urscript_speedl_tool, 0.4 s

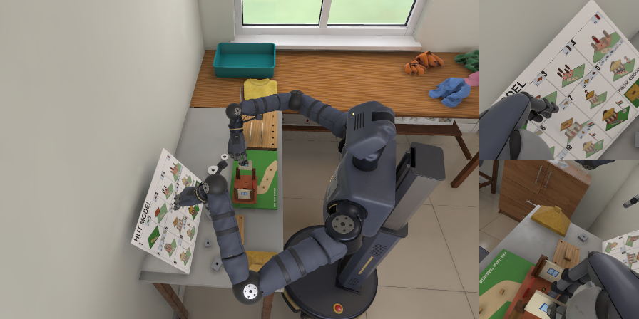R -14 1027 845, 19 98 -7, -12 -5 -99, 0, tips 15 39 125, 24 54 125, 6 54 125, -10 43 56, -22 42 51. L -194 944 571, 0 100 0, 94 0 -33, 96, tips 15 12 123, 21 -106 124, 4 -106 125, -13 -107 122, -28 -104 102. Base. Camera 1187, -3 77 64, 100 4 0

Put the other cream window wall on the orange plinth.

speedl(in_tool([-0.003, 0.000, 0.009, 0.00, 0.00, 0.00]), a=5) # right
rq_move(255) # right
set_thumb([0.000, 0.000, 0.000]) # right
set_index([0.000, 0.000, 0.000]) # right
set_middle([0.000, 0.000, 0.000]) # right
set_ring([0.000, 0.000, 0.000]) # right
set_little([0.000, 0.000, 0.000]) # right
speedl(in_tool([0.000, 0.000, 0.000, 0.00, 0.00, 0.00]), a=5) # left
rq_move(0) # left
set_thumb([0.000, 0.000, 0.000]) # left
set_index([0.000, 0.000, 0.000]) # left
set_middle([0.000, 0.000, 0.000]) # left
set_ring([0.000, 0.000, 0.000]) # left
set_little([0.000, 0.000, 0.000]) # left
set_base([0.000, 0.000, 0.000])
